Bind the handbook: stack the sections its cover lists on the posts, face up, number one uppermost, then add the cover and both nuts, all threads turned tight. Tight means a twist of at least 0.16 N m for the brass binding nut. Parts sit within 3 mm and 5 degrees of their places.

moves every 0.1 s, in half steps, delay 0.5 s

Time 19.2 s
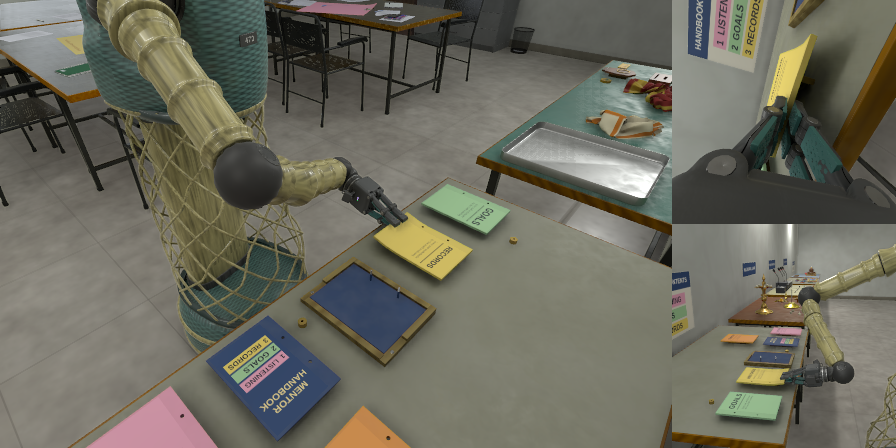C537 R540654454564522427485597516006e462586397

R497468495490500490500
R493444493485500483500e484504489
R486430485479500478500e432548480
R471428469476500475500e404560471
R459436454476500475500e403542465
R450454440479500478500e392530459
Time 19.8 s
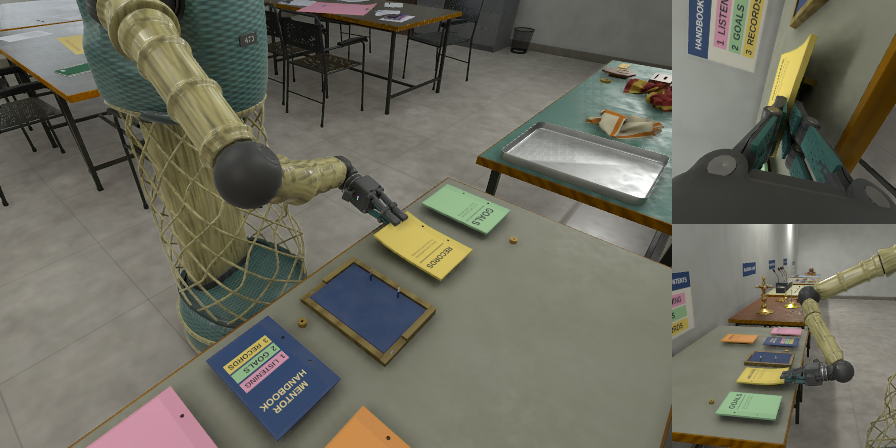C537 R539652454564521426485598515006e463585396

R440472426482500485500e370532457
R431488417488500490500e349532459
R428498414493500493500e341530468
R427504416e355512472
R431510419496500497500e384486469
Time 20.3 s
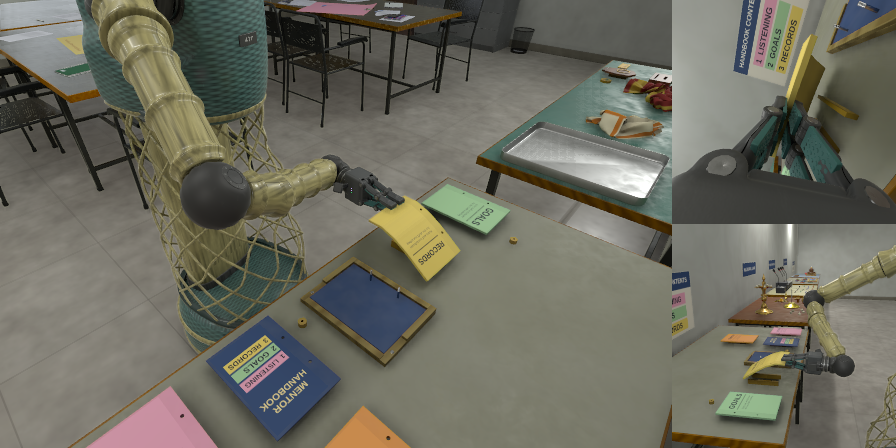C537 R534636447566497425503600499006e446593390

R440514426496500497500e418472471
R450522438e439474479
R462528453e455486488
R473532467
R483526481
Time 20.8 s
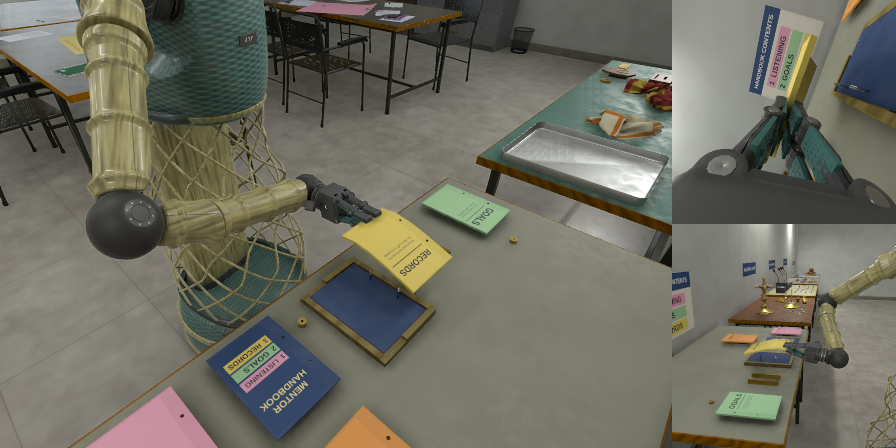C537 R517632426565485425511599491006e409599380

R490516488
R497508495
hold
hold
hold
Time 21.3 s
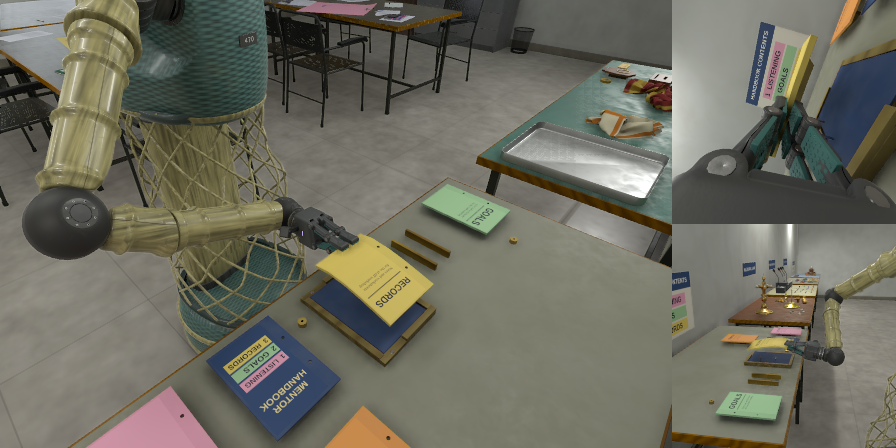C537 R504638411565483426513599489006e393594375

R498510500498498500500
R498520502
R500522502498498500500
R500518500
hold
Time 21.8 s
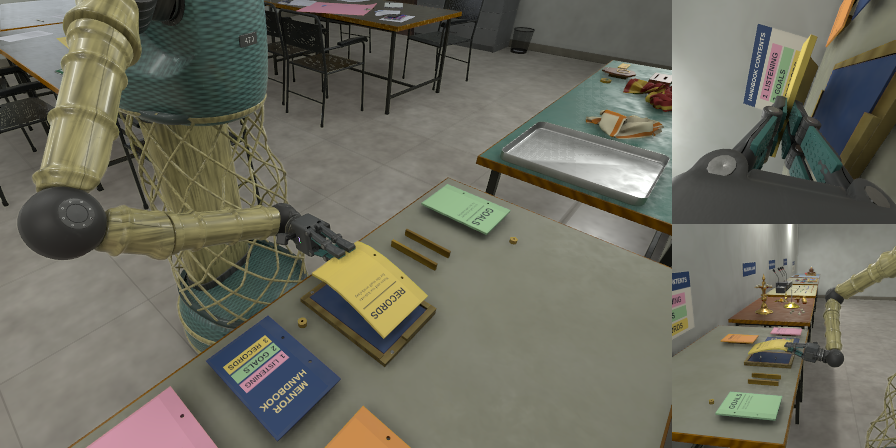C537 R503641409565484426512599489006e392594375

R498502500
hold
hold
R500502502
R500506502
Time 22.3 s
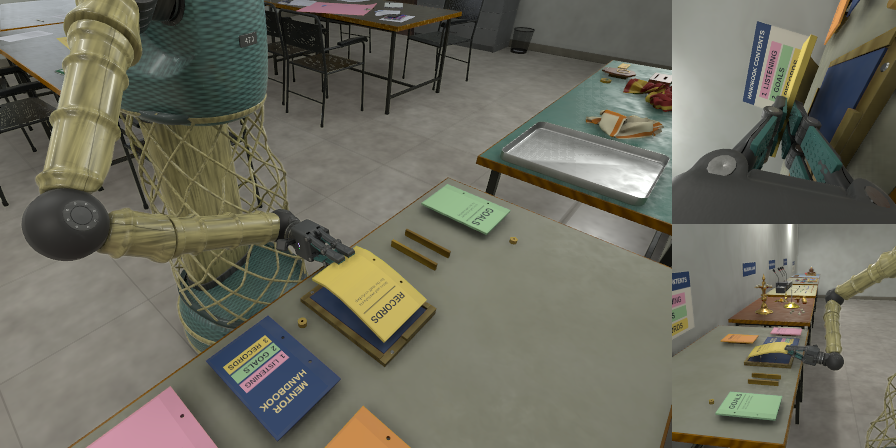C537 R503645409566483427513598488006e392595376

R500508502
R500506500
R500504500
R500502502502500502500
hold
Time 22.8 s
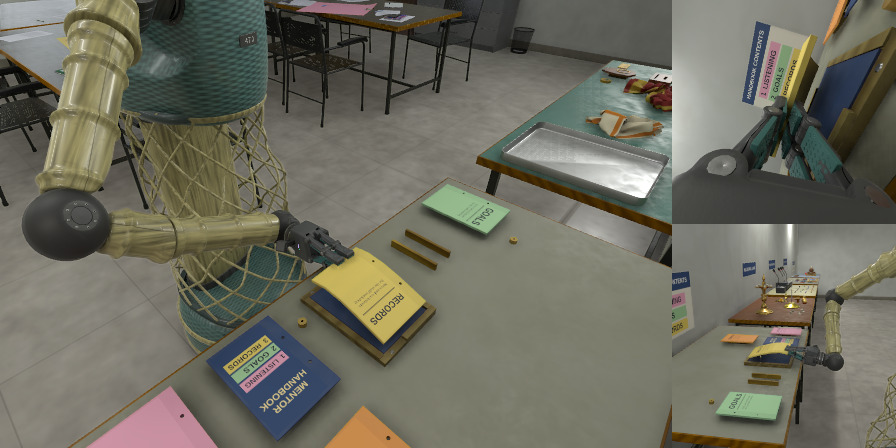C537 R503646409566483427513598488006e392596376

R502498500
R502498498502500500500
R502500498502500502500
R498500498502500502500
R498500500502500502500
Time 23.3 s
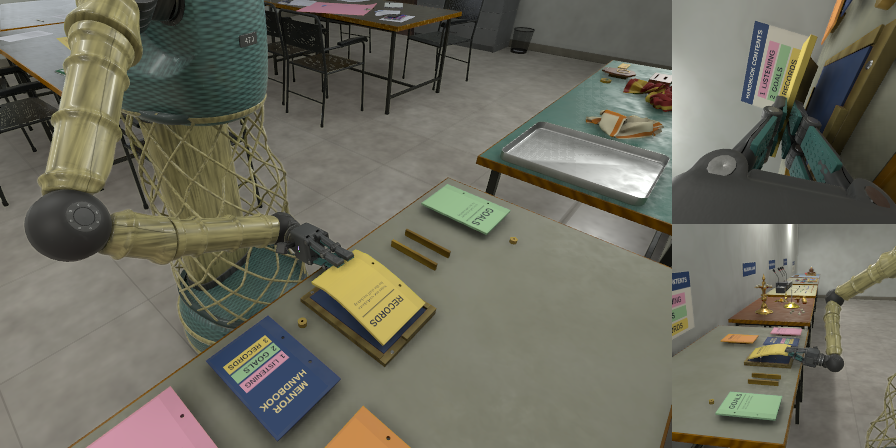C537 R502647409566484427512599489006e393596376

R497502504505500505500
R497506506510500510500
R499506504510500510500e488496498
R500506502507500507500
R500504502503500505500
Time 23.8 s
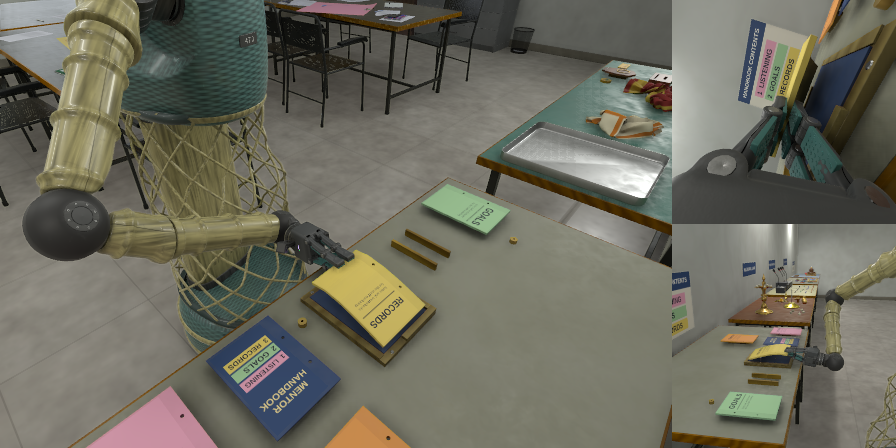C537 R503647409566486426510599490006e392596376

hold
hold
R500502502502500500500
R500504502502500502500
R500504502502500502500
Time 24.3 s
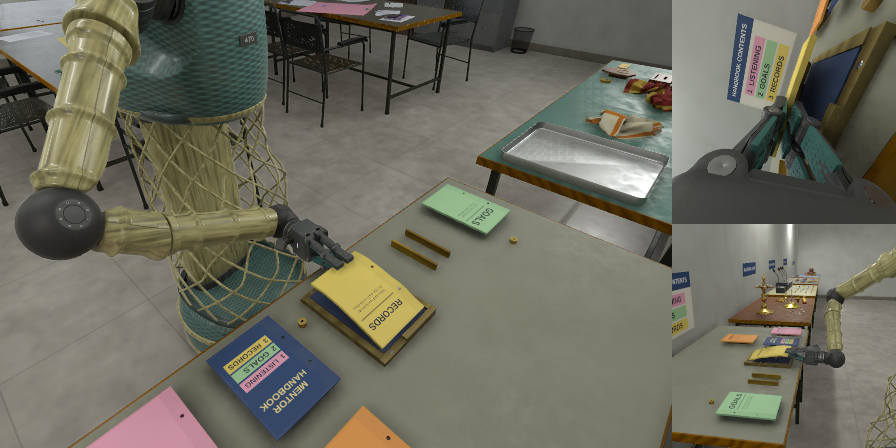C537 R502649409567496426503600498006e390595376

R500502502502500502500
R500500502502500502500
R502500500502500502500
R502500498504500503500
R502498498504500503500
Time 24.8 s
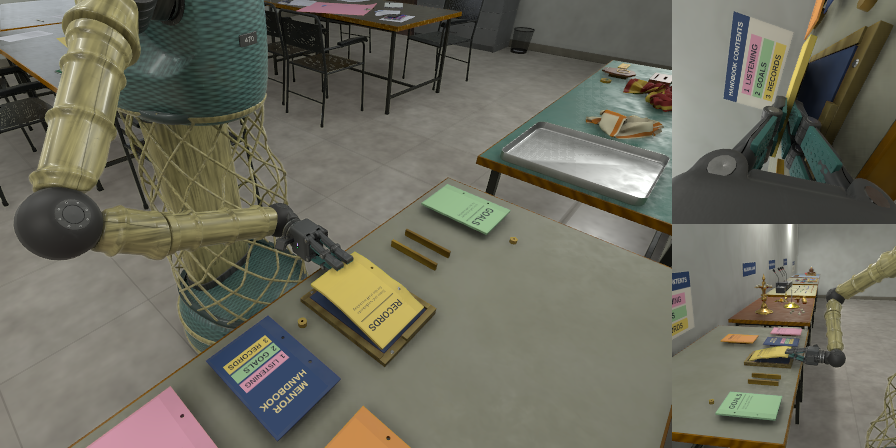C537 R502649409567498426502600499006e390594376

R500498500503500505500
R498500500503500505500
R498500502508500510500
R497498504512500512500
R500498502512500512500
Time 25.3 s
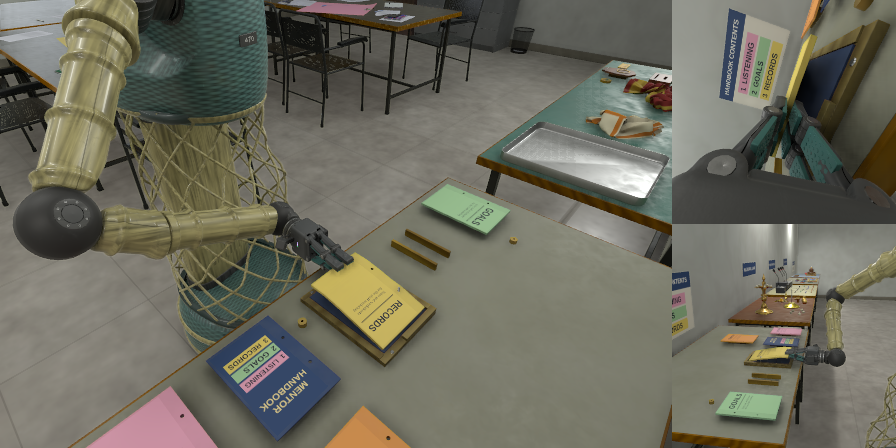C537 R502650409567501425500600501006e390594375

R502500500509500508500
R502500500503500505500
hold
hold
R500498500502500502508
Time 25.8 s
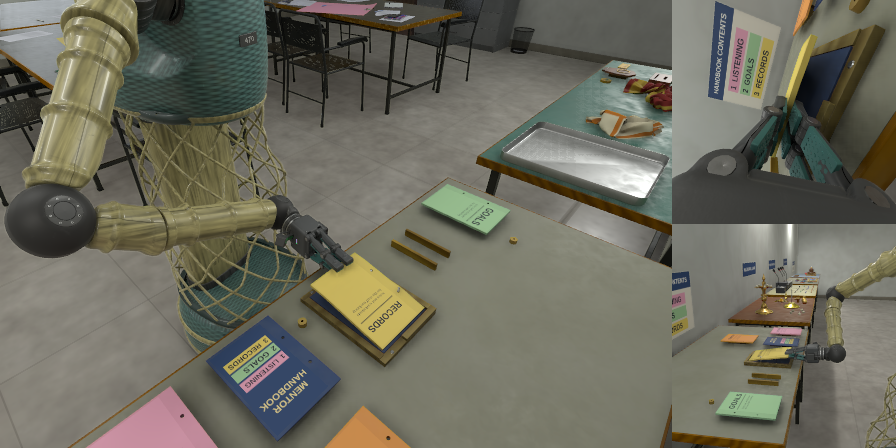C537 R502650409566511426493599508006e389592374

R500496500505500505512
R498492502509500508500
R495490503512500512500
R491496505514502515500e485488493
R485502505514502513500
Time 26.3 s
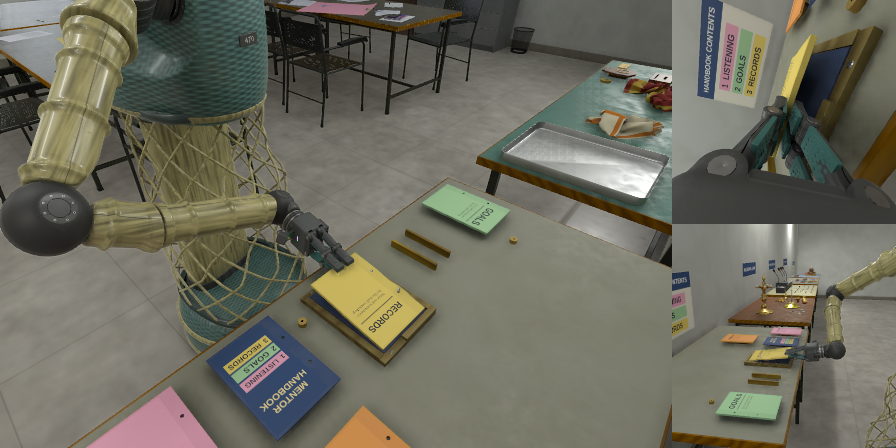C537 R502650409566516426488599511006e388590373

R479506506512500512500
R477506506512500512500
R477506506512500512500
R478500510510500510500
R481484515507500507500
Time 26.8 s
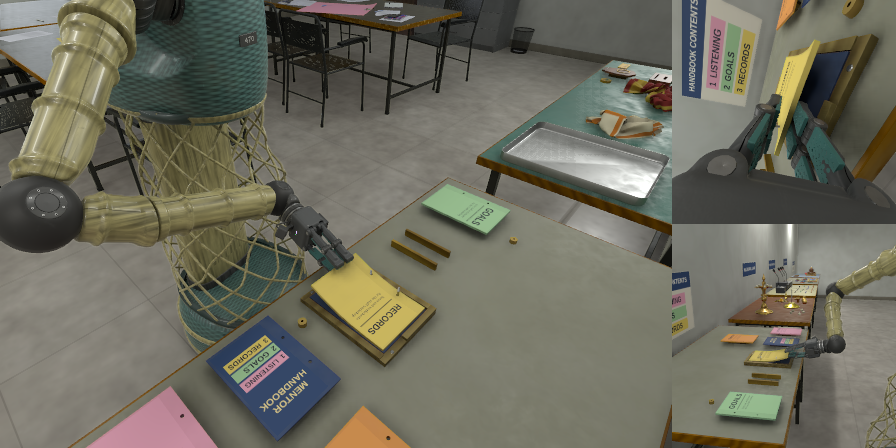C537 R501648410564528428480596520018e386587372

R486472520503500505506
R502470533
R520474546500500500510e537524511
R542484560e564542519
R558492573e589552528
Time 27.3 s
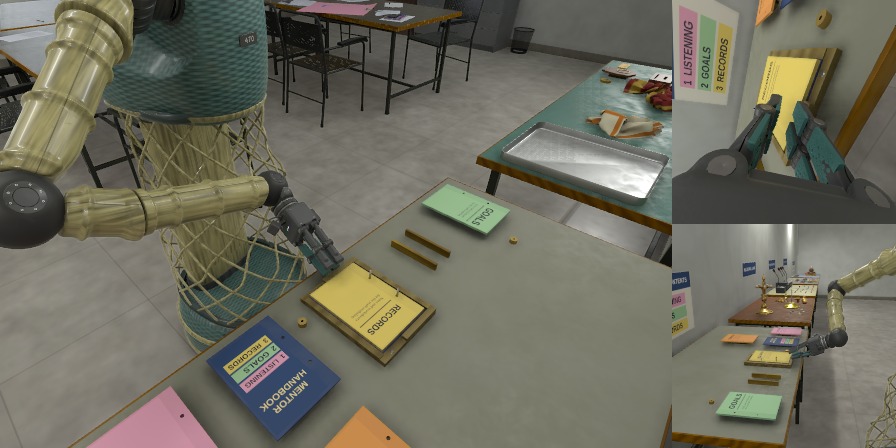C537 R495650412560542432470591530018e382584370

R567496581500502498500e601558536
R571498581e604556543
R571500581e604550547
R571498581e600546552
R569498581e598542556
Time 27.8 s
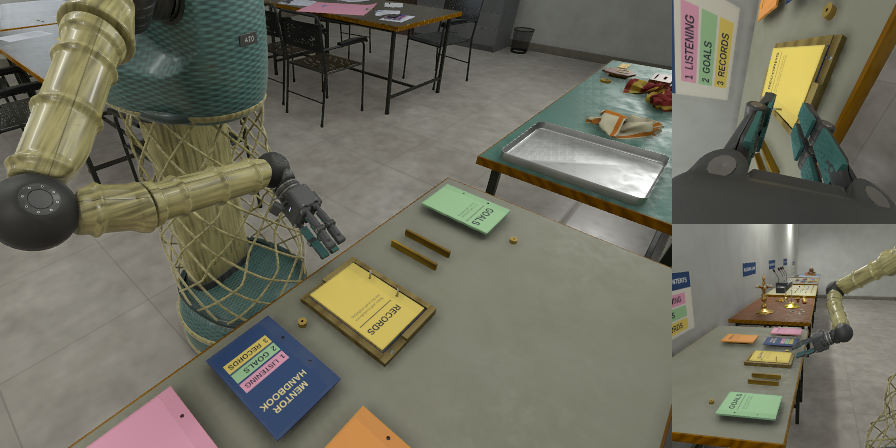C537 R498643422559545433468589532033e389587371

R571498583e595540559
R571498583500500498500e593536563
R571498581e588530566
R569500581e585526570
R569500581e583522571
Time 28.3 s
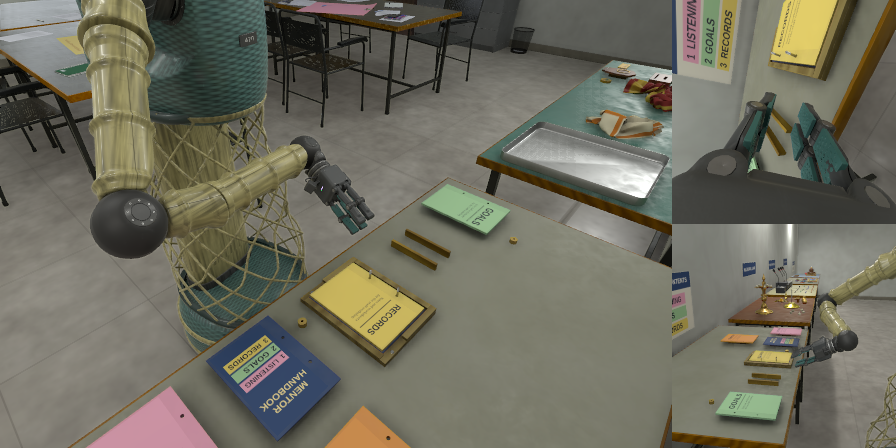C537 R516643443559544432469590532033e416601383

R569498581500500498500e579520573
R569496581e576516576
R567498579e570512577
R567498579502500500500e566510577
R564498574e562506574
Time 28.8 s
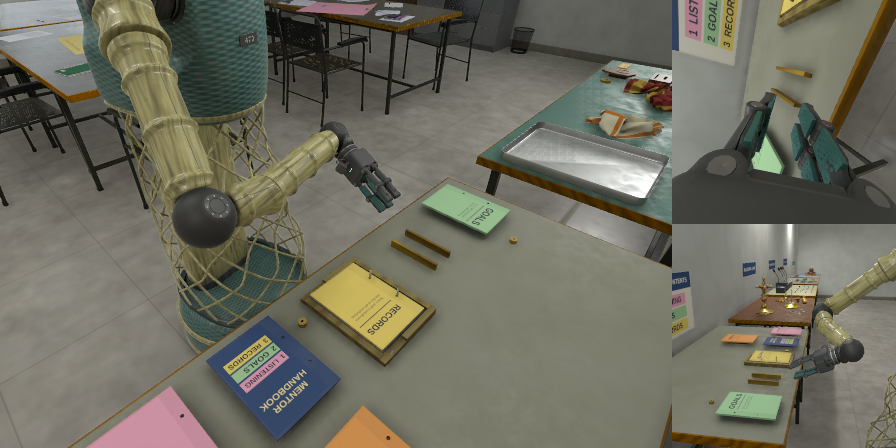C537 R535643465558544432470590532033e441610401

R559498569500500498500e555504571
R552498560500500498500
R544500552
R532500538
R520500524
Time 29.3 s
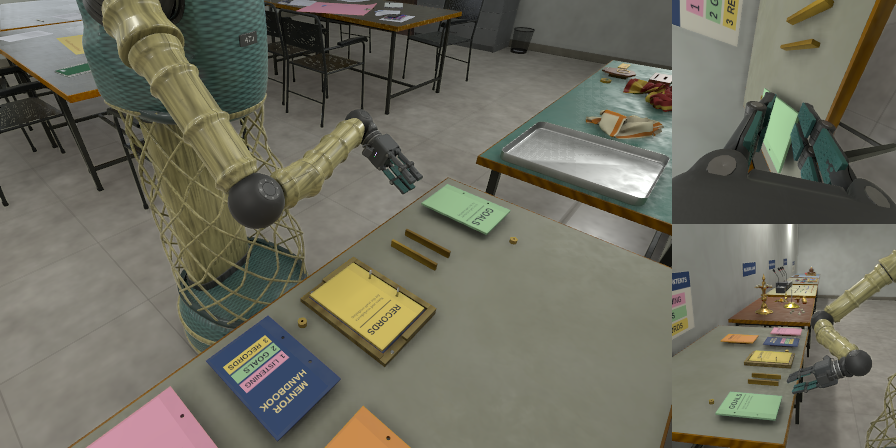C537 R554642487558544432471590533033e461614421

R508498512
hold
R500500500
hold
hold
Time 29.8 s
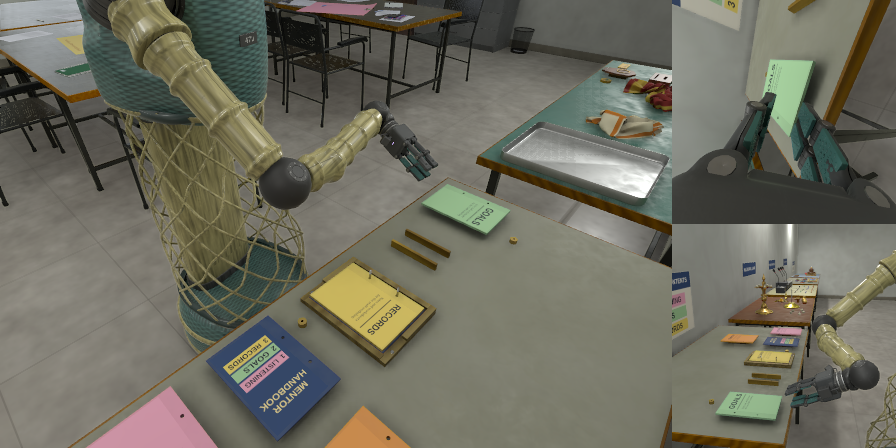C537 R567642502558544431472590533033e473614438

hold
R503514492495500495500
R511530486486500487500
R516544480481500482500
R518546479479498480500e499506508
R518538477482498485500e497506506
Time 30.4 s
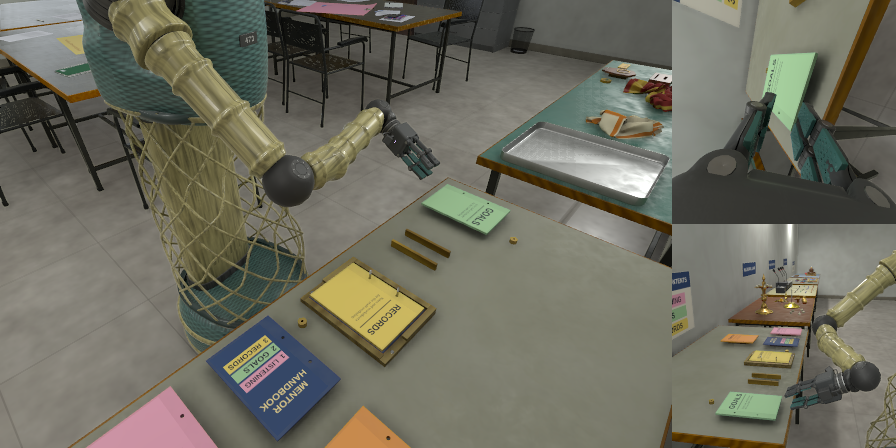C537 R568642503558544432471590534033e474614439

R518524477488500490500
R520510477495500495500
R522502479
R522500479
R517498483500500500484
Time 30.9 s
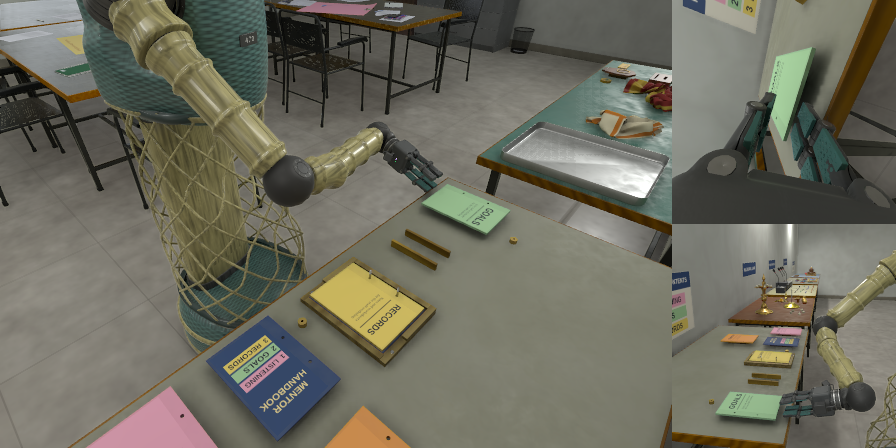C537 R571652499563526427484597520033e474615440

R510500490500500502500
R502500498502500502467
R500498502501498504500
R500496500
R500496498500500502500
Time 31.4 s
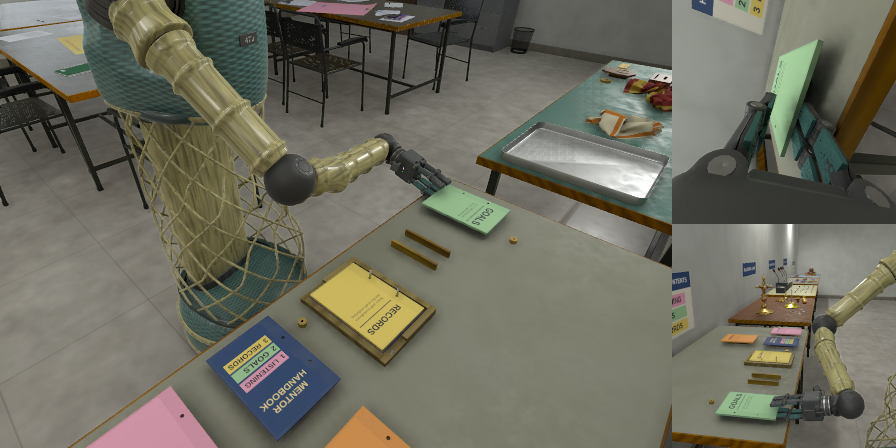C537 R577654493564521426487598516033e475613439

R500498500
hold
hold
hold
R498486500497500495500
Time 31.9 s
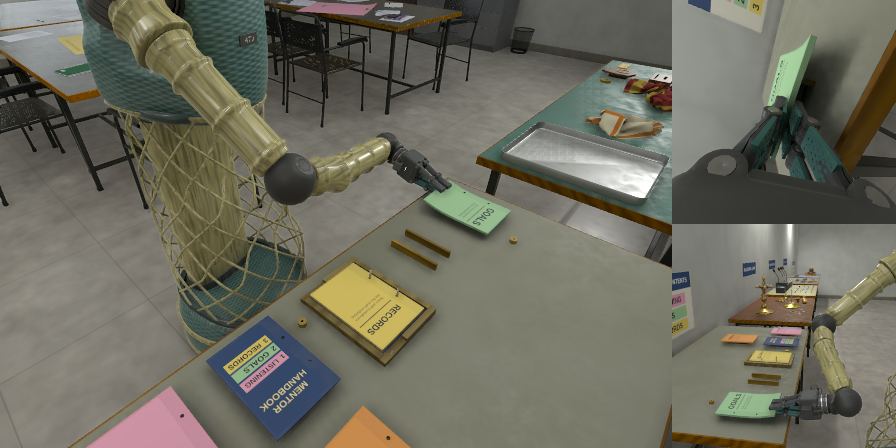C537 R578653492564523426484597516006e475612438

R496470497492500490500
R492446490484500485500
R487430483478500478500e510474477
R477428472476500475500e496482467
R462438461478500478500e469504458
R449452444481500480500e434532448
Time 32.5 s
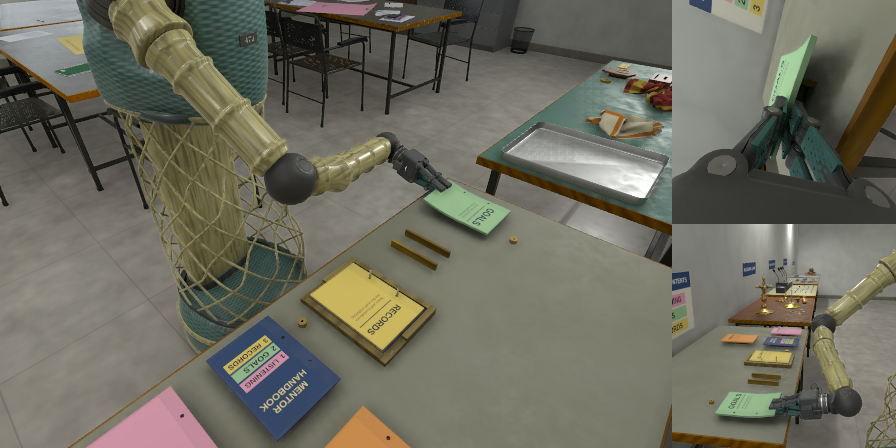C537 R578652492564521426485598516006e476612438

R439468432484500485500e404552445
R432484425490500490500e383560447
R428494422493502493500e370562455
R425502420e365558460
R425504418e383530449
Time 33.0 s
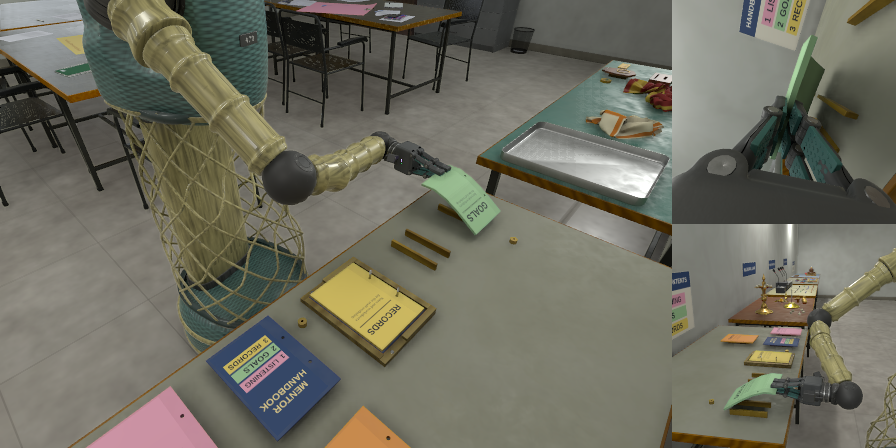C537 R572636486566497425503600499006e474608430

R425504416e404498436
R427502418e416482433
R427502420498500498500e418476435
R429502420e417474439
R429502419e417470441
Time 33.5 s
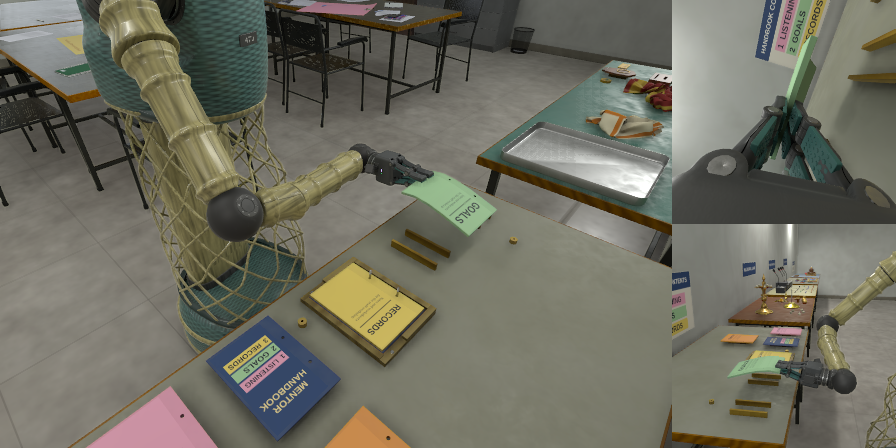C537 R555632467565487425510599492006e444623416

R429504419498502500500e416466445
R427504418e416462449
R429502420498502498500e415460453
R428504422e416458457
R432506425498500498500e421456462
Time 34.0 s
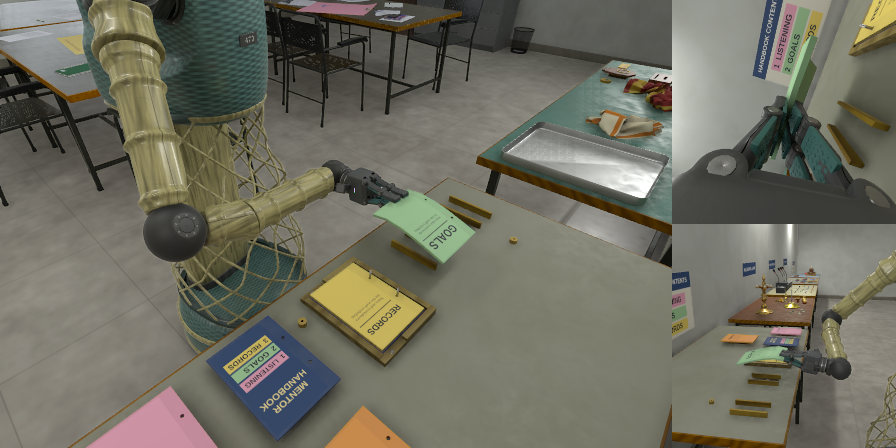C537 R535632445565485426512599491006e420619399

R442512435e432462470
R451518445e445472480
R463526459e459484489
R473530471
R483526483
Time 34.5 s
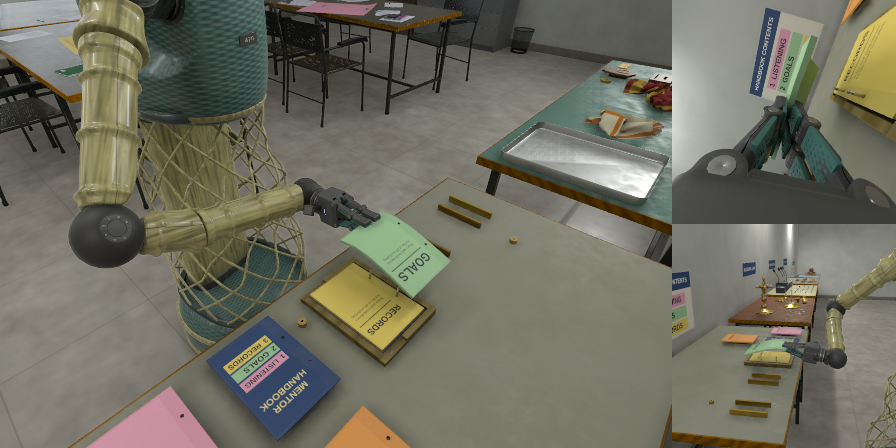C537 R516633423564484425512599490006e397608385

R490516488
R497508495
hold
hold
hold
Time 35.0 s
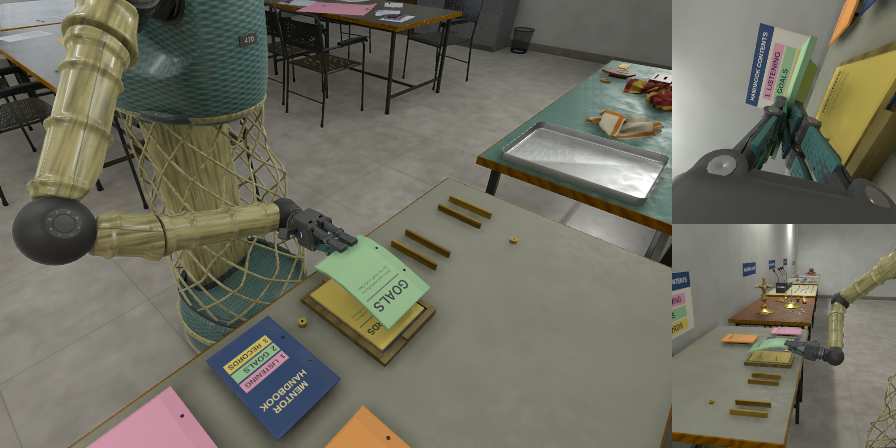C537 R504639409565483426513599489006e383601380

R500508502498502500500
R499516504
R499518506
R499514504498500502500
R500508502
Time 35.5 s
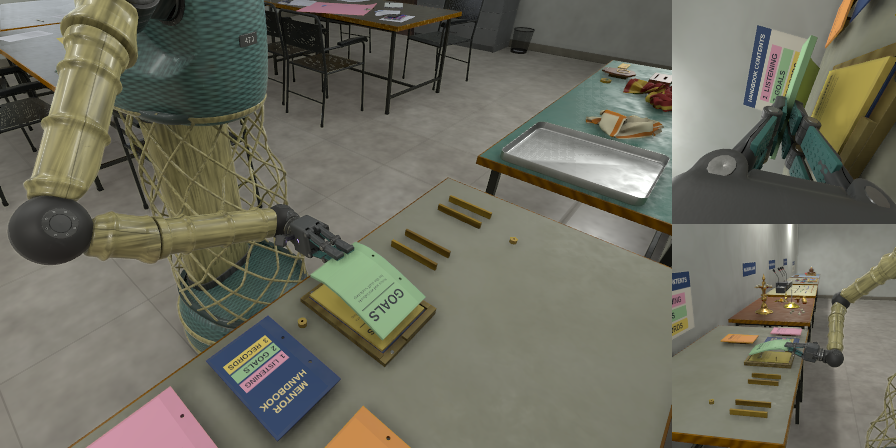C537 R502641408565483425513599489006e382601380

hold
hold
hold
R502504500
R502508500
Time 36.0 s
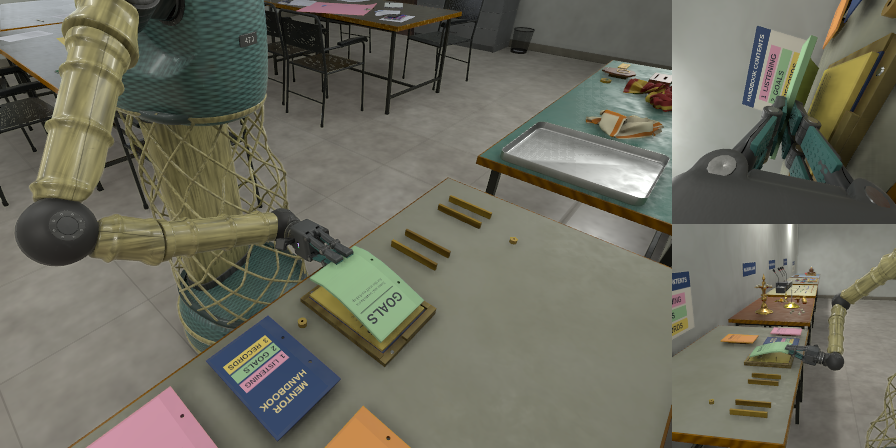C537 R502645409564482425512598487006e383603381

R502508500
R502506500502500500500
R500504502
R498504502
R500504502502500500500
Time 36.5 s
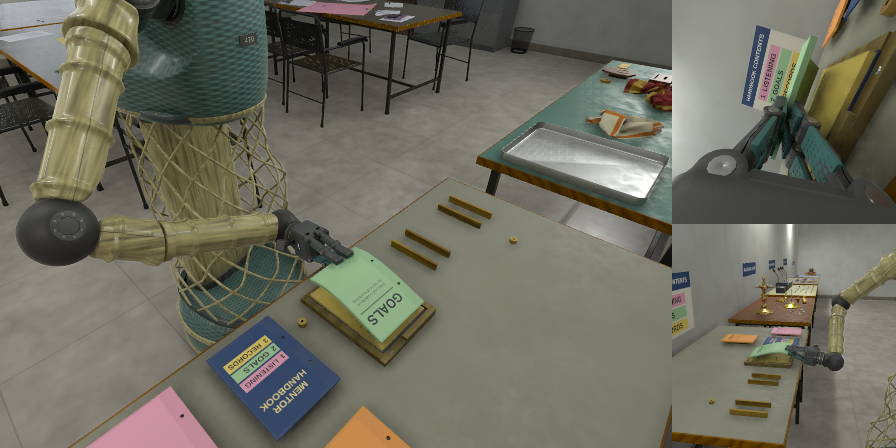C537 R502645408564482425512598488006e383603381

R502502500
R502502500502500502500
R500502498
R498502500502500502500
R498502502502500502500
